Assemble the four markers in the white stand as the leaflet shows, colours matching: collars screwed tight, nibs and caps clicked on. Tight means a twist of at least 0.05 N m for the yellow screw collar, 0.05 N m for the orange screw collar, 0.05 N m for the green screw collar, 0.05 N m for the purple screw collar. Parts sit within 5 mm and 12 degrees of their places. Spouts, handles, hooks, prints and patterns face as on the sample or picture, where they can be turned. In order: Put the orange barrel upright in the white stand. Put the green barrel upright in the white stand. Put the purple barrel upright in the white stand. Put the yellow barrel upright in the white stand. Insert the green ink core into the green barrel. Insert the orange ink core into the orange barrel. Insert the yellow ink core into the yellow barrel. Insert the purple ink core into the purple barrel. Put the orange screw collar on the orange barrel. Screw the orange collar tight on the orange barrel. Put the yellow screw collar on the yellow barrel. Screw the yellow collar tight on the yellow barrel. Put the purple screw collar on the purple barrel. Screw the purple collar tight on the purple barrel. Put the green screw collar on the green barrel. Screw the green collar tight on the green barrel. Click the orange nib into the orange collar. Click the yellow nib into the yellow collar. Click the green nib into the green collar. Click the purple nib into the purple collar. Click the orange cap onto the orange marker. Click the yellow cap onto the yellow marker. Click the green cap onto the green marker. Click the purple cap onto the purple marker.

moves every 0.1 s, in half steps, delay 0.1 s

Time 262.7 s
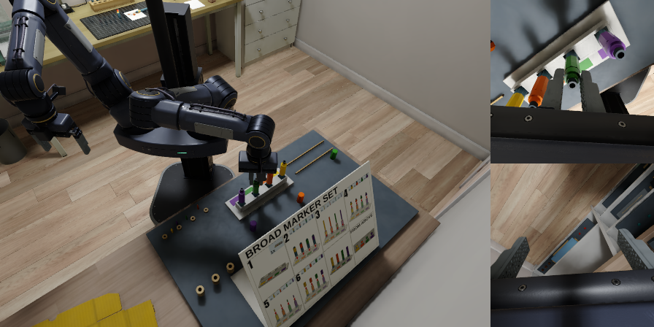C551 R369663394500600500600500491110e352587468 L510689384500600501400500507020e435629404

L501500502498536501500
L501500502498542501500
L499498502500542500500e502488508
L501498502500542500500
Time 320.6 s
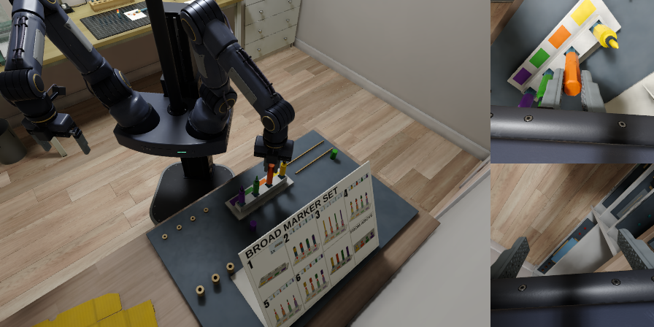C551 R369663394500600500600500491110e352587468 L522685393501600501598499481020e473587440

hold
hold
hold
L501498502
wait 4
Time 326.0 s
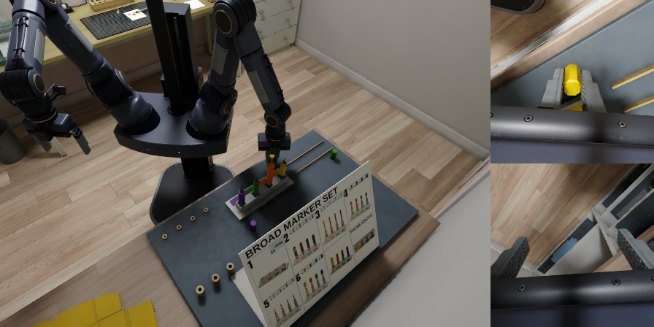C551 R369663394500600500600500491110e352587468 L527712425500600500600500505020e493586448

L500450500500498500500e449488517
L502424493500494500500e417488508
L506406484500488500500e403494495
L509398468500478500500e414500490
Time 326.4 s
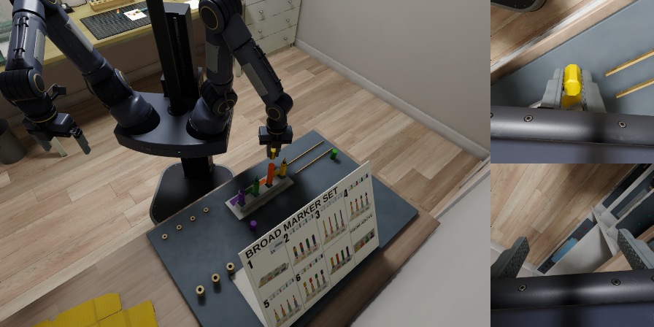C551 R369663394500600500600500491110e352587468 L527698424500600500600500509020e478584450

L514400456500468500500
L520406446500460500500
L522414439500456500500
L523422435500452500500
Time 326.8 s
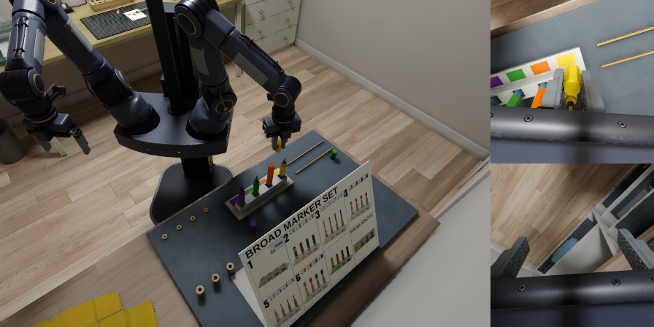C551 R369663394500600500600500491110e352587468 L530680414501600500595499531020e469586447

L521438438501456502500
L515476458501468502500
L508512479500482500500
L503520495
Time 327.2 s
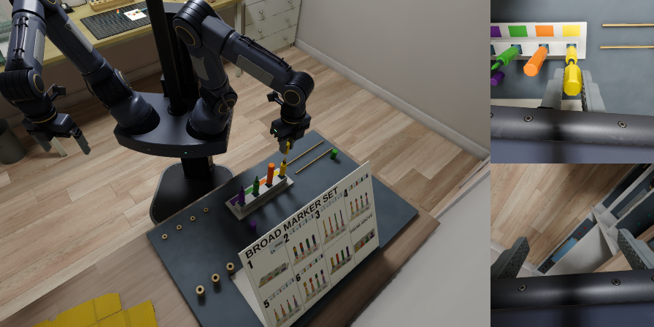C551 R369663393500600500600500491110e352587468 L534672403500600501583499556020e469588438

hold
L501500502
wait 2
L501502502
L501504502
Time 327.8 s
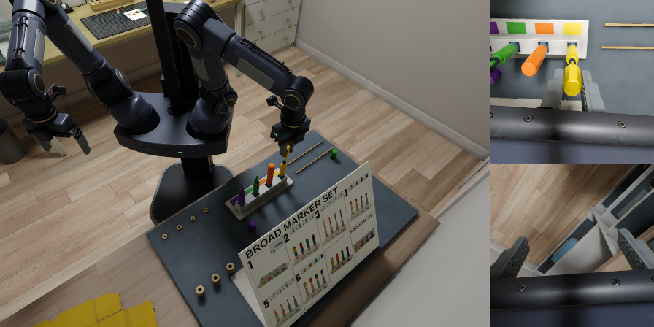C551 R369663394500600500600500491110e352587468 L534673403500600501583499556020e469588437

L501506502
L501508502
L501508502
L501508502498500501500
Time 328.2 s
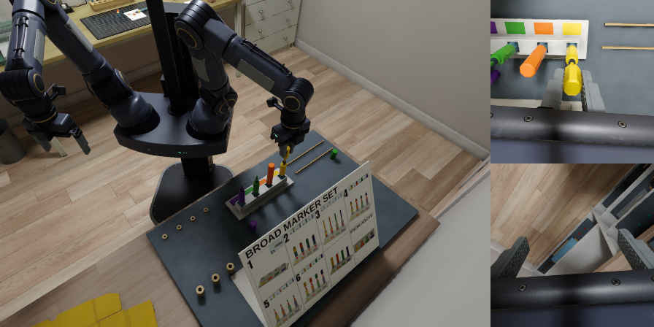C551 R369663394500600500600500491110e352587468 L534675403500600501583499556020e470589437

L501510502
L499510502
L499510502
L499508502
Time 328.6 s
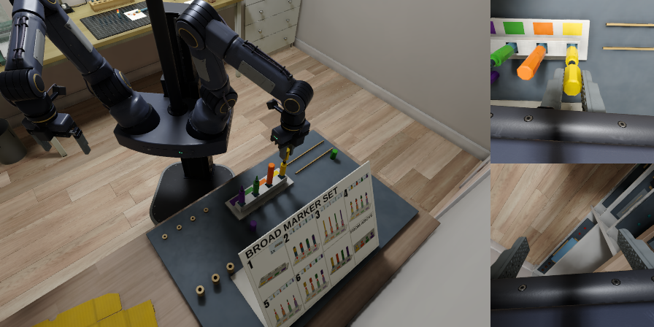C551 R369663394500600500600500491110e352587468 L534677403500600500583500556020e471589437

L501508502
L500508500
L501510502
L499510502
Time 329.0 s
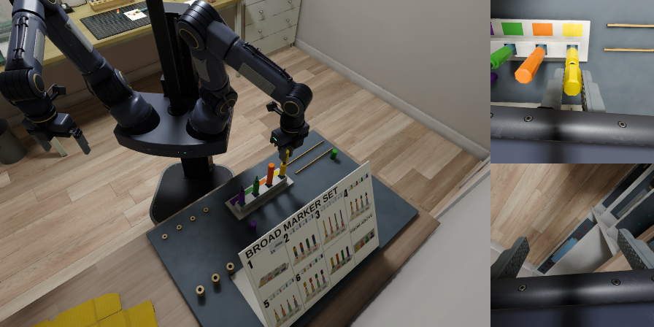C551 R369663394500600500600500491110e352587468 L534679402500600500583500556020e471589436

L499510502
L501510502
L501508502
L499508502
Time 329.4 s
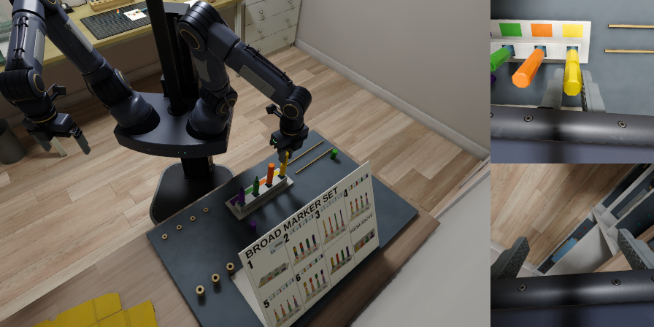C551 R369663394500600500600500491110e352587468 L534682403500600500583500556020e472589436

L499506502
L501506502
L501506502
L501508502
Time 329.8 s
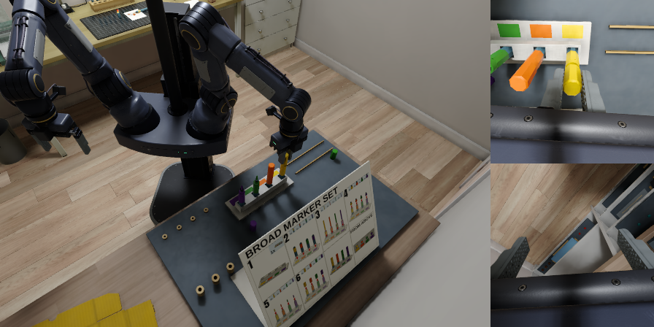C551 R369663394500600500600500491110e352587468 L534683403500600500583500556020e473589435

L499510502
L498510501
L499510502
L501516502
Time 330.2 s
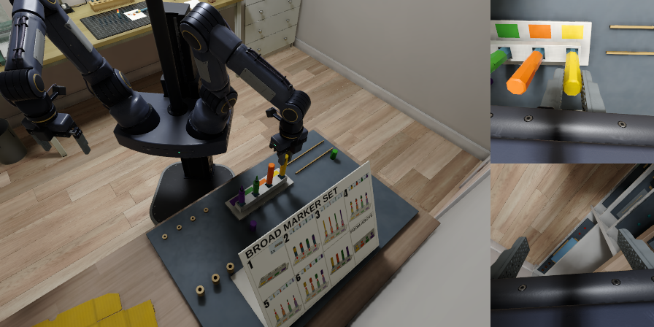C551 R369663394500600500600500491110e352587468 L534685403500600500583500556020e473589435

L501518502
L499522502
L499526502
L499532502
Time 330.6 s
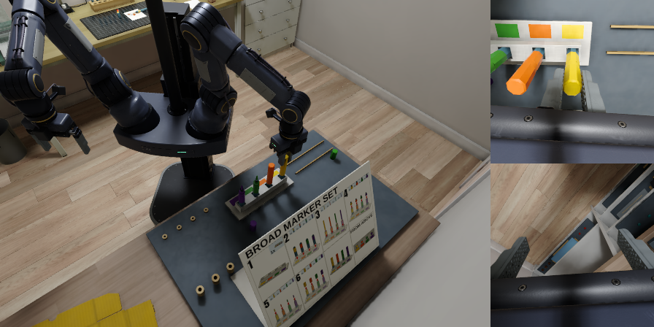C551 R369663394500600500600500491110e352587468 L534685402500600500583500556020e474589434

L502500501
L501500502
hold
hold
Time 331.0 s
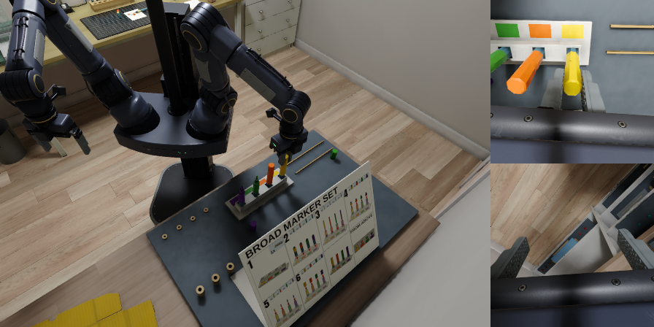C551 R369663394500600500600500491110e352587468 L534685402500600501583500556020e474589435

hold
hold
L501500502
hold
hold
hold
L501500502500500500511
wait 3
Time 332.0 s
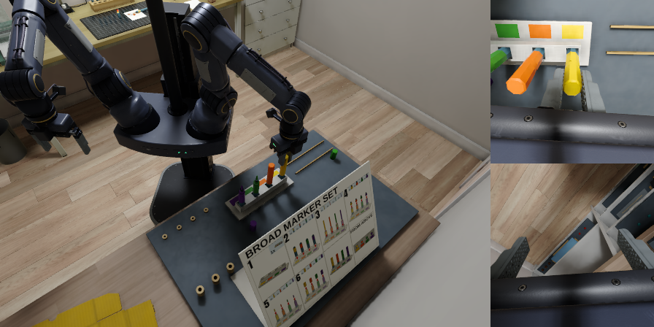C551 R369663394500600500600500491110e352587468 L534685402500600501583500556020e474589435

hold
hold
L499490502
L499468502
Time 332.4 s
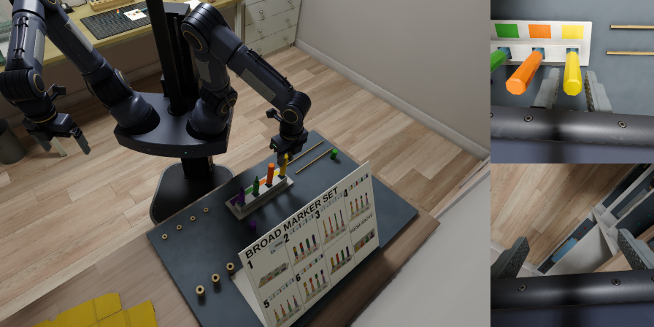C551 R369663394500600500600500491110e352587468 L534685402500600501583500556031e474589435

L504446505
L517426514500496500500
L536434525500492500500
L563482538500488500500
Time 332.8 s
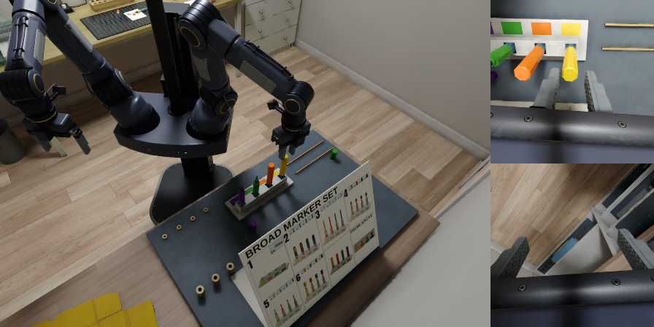C551 R369663394500600500600500491110e352587468 L537673404500600500582500558031e472588439

L583530549500486500500
L591554555500484500500
L589556555500484500500e586512494
L584554553499484498500e580520487
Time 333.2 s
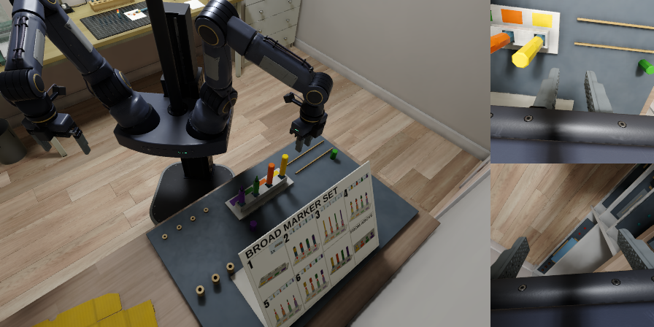C551 R370663394500600500600500491110e352587468 L553679413499600500575500566031e489589438

L584556551499484498500e578528475
L583554549499484498500e573536464
L584554551499484498500e575544457
L584554553499484498500e577552459
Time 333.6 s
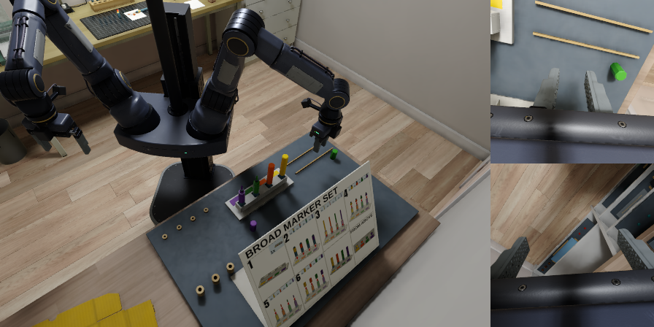C551 R369663394500600500600500491110e352587468 L571691423500600500567500574031e505596431

L577550548499486498500e573554466
L562540540500488500500
L541526527500492500500
L522512517499496498500
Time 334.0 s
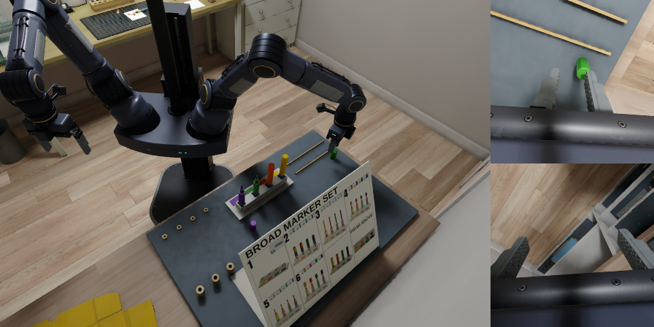C551 R370663394500600500600500491110e352587468 L586700432499600500560500580031e518606426

hold
hold
L499498502
L499502502
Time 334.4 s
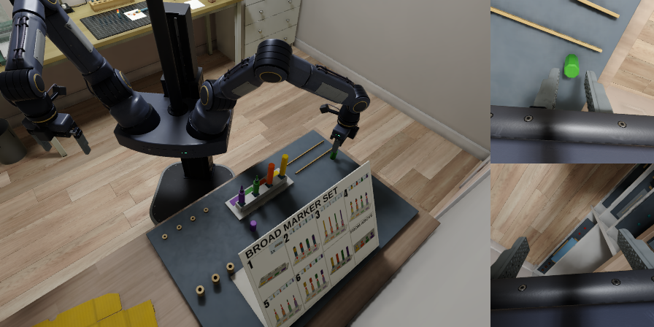C551 R370663394500600500600500491110e352587468 L588701433500600500559500580031e519606426

L499512502500496500500
L498526501500494500500
L498536501
L498538501500498500500
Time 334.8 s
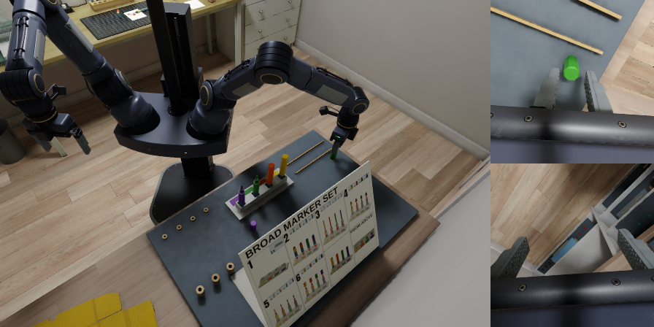C551 R370663394500600500600500491110e352587468 L588705433500600500557500582031e520609424

L499530502
L499522502
L499512502
hold
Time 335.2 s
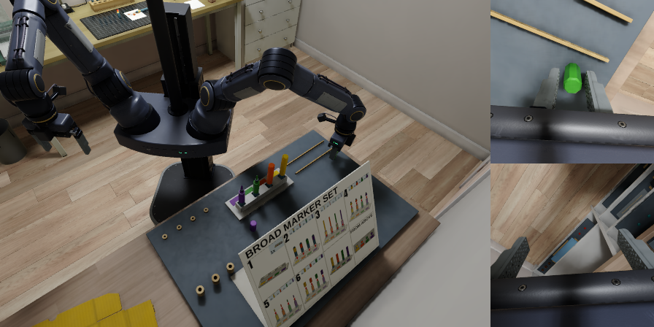C551 R370663394500600500600500491110e352587468 L588712433500600500557500582031e522611423

hold
L499496502500500500469
hold
hold
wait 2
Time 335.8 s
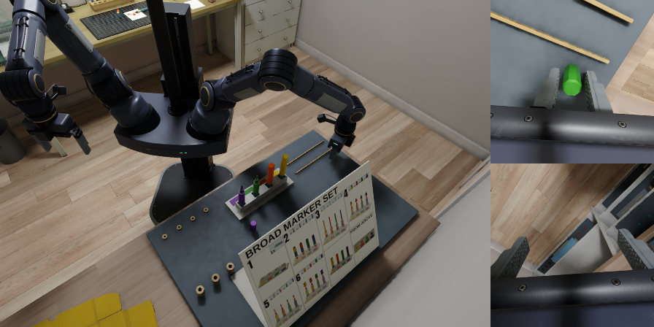C551 R370663394500600500600500491110e352587468 L588712433500600501557500582023e522611423

hold
hold
hold
L499476502
L496450501
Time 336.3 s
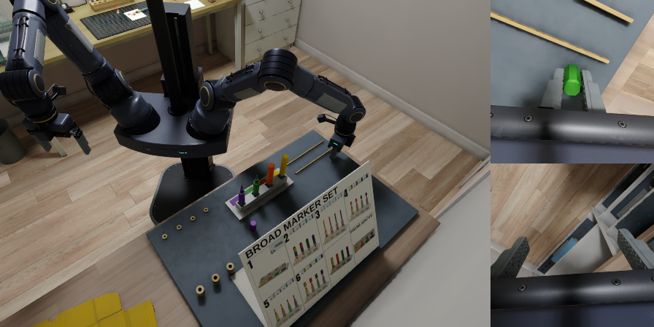C551 R370663393500600500600500491110e352587468 L588711433500600501557500582020e522611423

L493422498e468464518
L486406494498502501500e459458523
L476400488500504500500
L465400481500504500500
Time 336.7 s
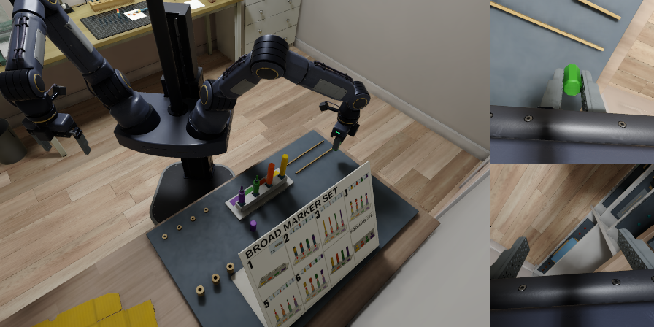C551 R370663394500600500600500491110e352587468 L585692431500600500558500582020e513602428

L452406472500506500500
L442416465501508502500e438454543
L429434458501510502500e436462537
L424448453501510502500e433470522
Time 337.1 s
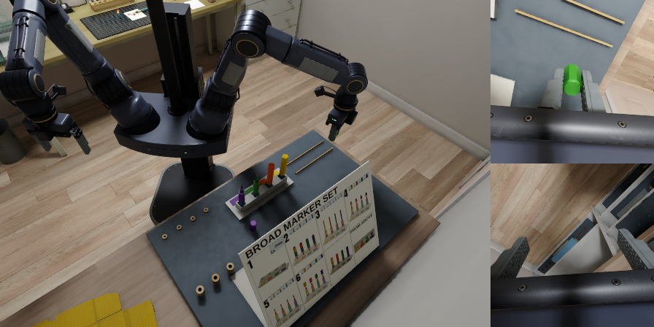C551 R370663394500600500600500491110e352587468 L574675424500600500562500578020e501592438

L416462449500512500500e428478509
L409472445500512500500e424486495
L406482442500514500500e422492489
L408488443501514502500e428496488
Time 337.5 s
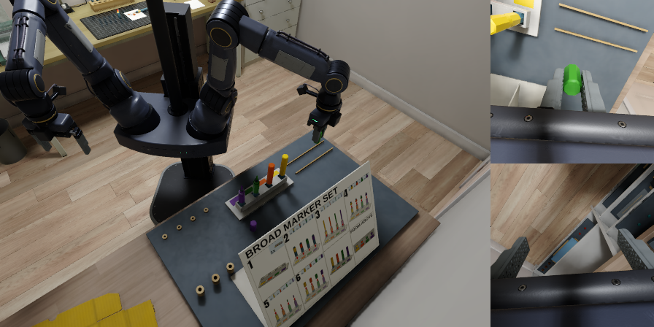C551 R369663394500600500600500491110e352587468 L556669413501600500569499573020e485588438

L408494441499512502500e430500489
L408496443498512501500
L408494443500512500500
L408494443501514502500
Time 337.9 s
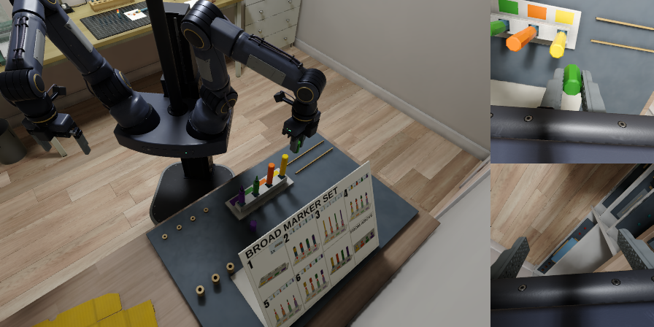C551 R369663394500600500600500491110e352587468 L536668400501600500575499566020e470589436

L408496443501514502500
L408496443498512501500
L414502448498512501500
L424510453501510502500
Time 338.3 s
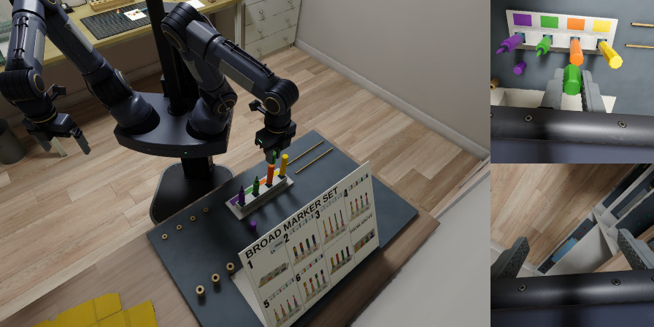C551 R369663394500600500600500491110e352587468 L518668389500600500581500559020e459590437

L449522469501506502500e473512487
L477530486e485510486
L496524499498502501500
hold
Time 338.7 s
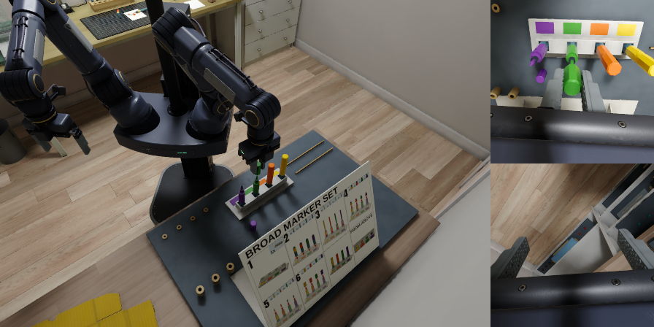C551 R369663394500600500600500491110e352587468 L511673384500600500582500557020e455592435

hold
hold
L501500502
L501504502
L501506502
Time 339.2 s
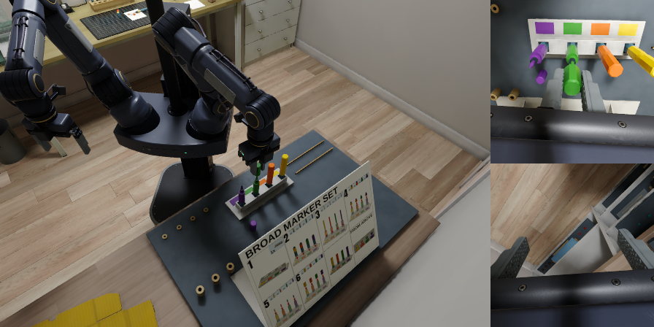C551 R369663394500600500600500491110e352587468 L511673384500600500583500556020e455592435

L501506502
L501508502
L501508502
L501508502
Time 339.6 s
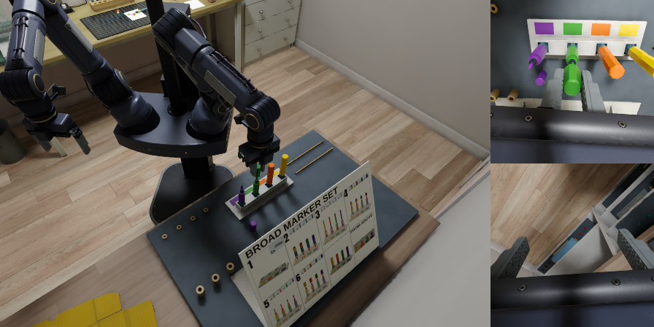C551 R369663394500600500600500491110e352587468 L511675384500600500583500556020e455592434

L501508502
L501510502
L501510502
L501510502
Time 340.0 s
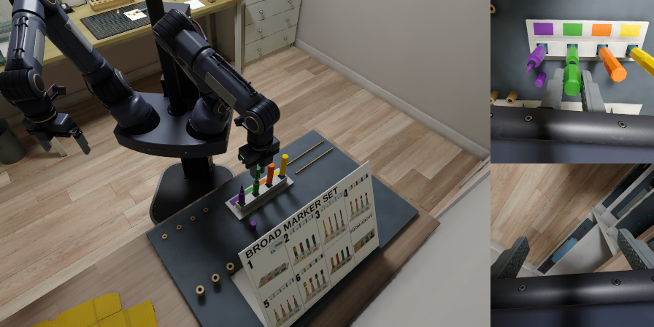C551 R369663394500600500600500491110e352587468 L511677384500600500583500556020e456593433

L501508502
L501508502
L499510502
L499510502
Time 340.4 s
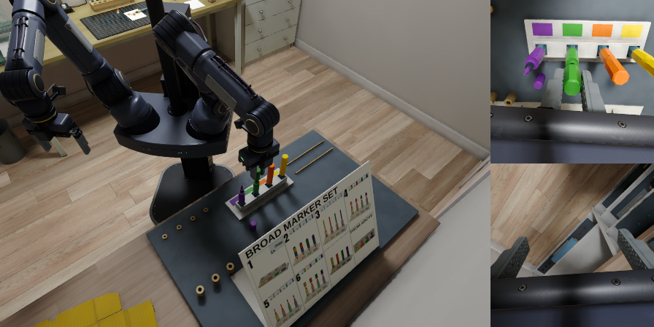C551 R369663394500600500600500491110e352587468 L511679384500600500583500556020e456593433

L501508502
L501508502
L501510502
L501510502
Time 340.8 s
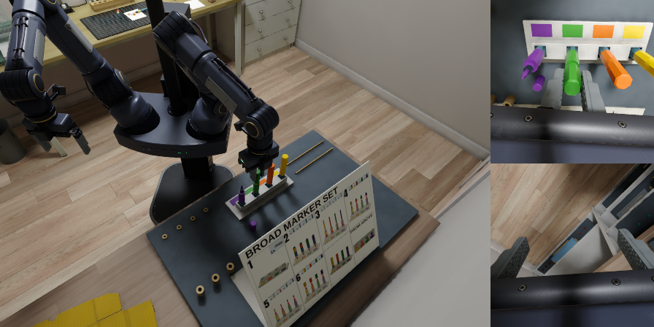C551 R369663394500600500600500491110e352587468 L511682384500600500583500556020e456593432

L501506502
L501506502
L501508502
L501508502
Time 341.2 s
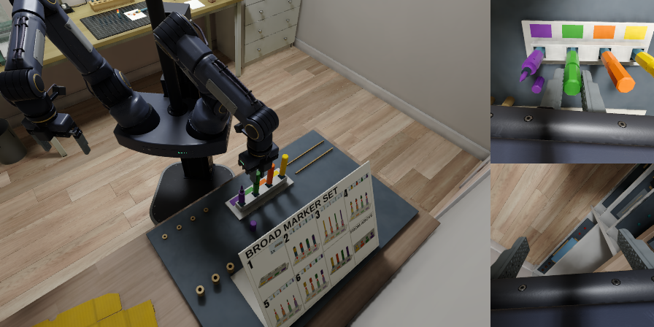C551 R369663394500600500600500491110e352587468 L511683384500600500583500556020e456593431

L501508502
L501510502
L499512502
L501516502
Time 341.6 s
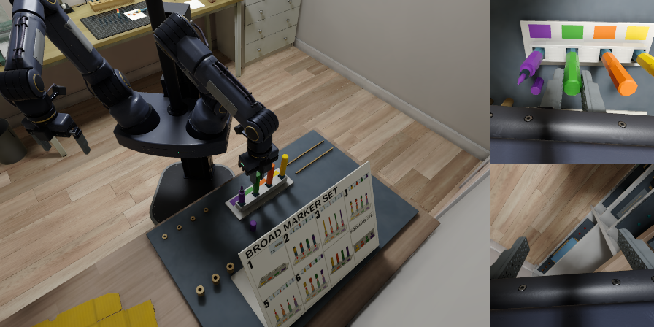C551 R369663394500600500600500491110e352587468 L511685384500600500583500556020e457594430

L501520502
L501524502
L499528502
L502500499
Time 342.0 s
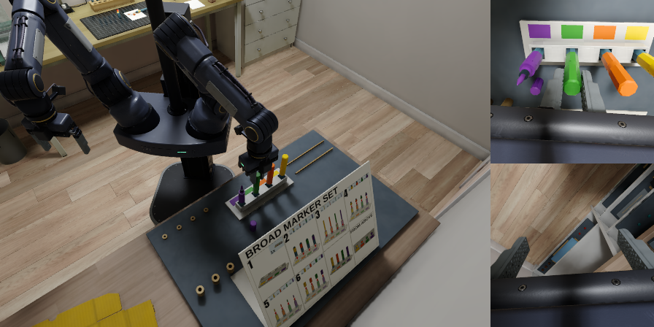C551 R369663394500600500600500491110e352587468 L511685384500600500583500556020e457594430

L501500502
hold
hold
L501502502
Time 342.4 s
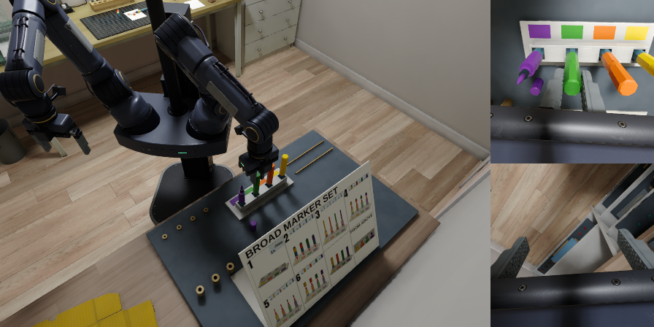C551 R369663394500600500600500491110e352587468 L511685384500600500583500556020e457594431

hold
L501500502
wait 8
L501498502500500500511
hold
hold
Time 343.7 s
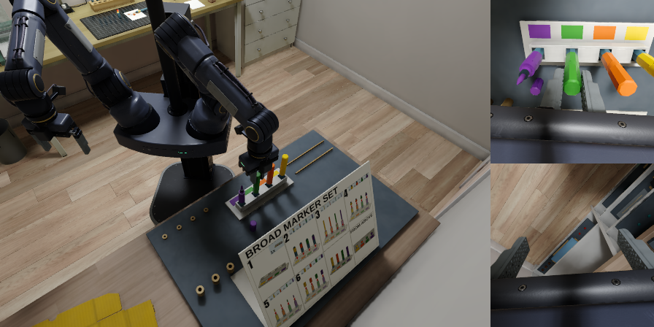C551 R369663394500600500600500491110e352587468 L511685384500600500583500556020e457594431

hold
hold
hold
L501490502
L499472502
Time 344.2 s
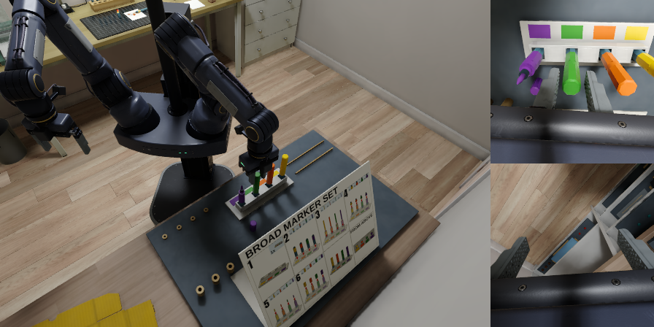C551 R369663394500600500600500491110e352587468 L511685384500600500583500556031e457593431

L498448499500496500500
L497424490500490500500
L498432473500474500500
L497476449500450500500e480532447
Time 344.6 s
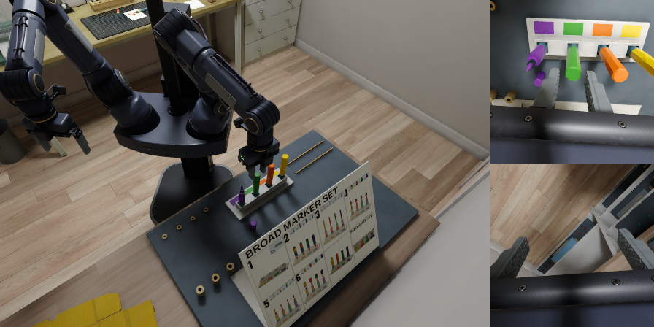C551 R369663394500600500600500491110e352587468 L510673383500600500580500561031e455593434

L496522428500434500500e477554415
L495548420500426500500e479564408
L495560426498428501500e486566417
L495572435498436501500
